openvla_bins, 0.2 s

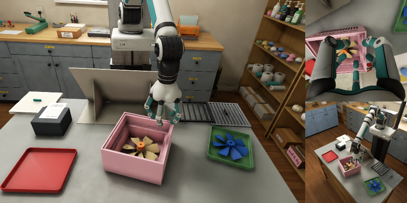R 42 54 693, -3 83 56, 25 55 -79, 58, tips 0 -37 147, 35 -11 147, 22 30 147, -22 30 147, -35 -12 147. Base. Camera 599, 5 -83 -56

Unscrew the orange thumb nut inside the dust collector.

96 139 115 127 154 148 94 128 128 128 128 128 128 128 128 128 128 128 128 128 128 128 128 128 128
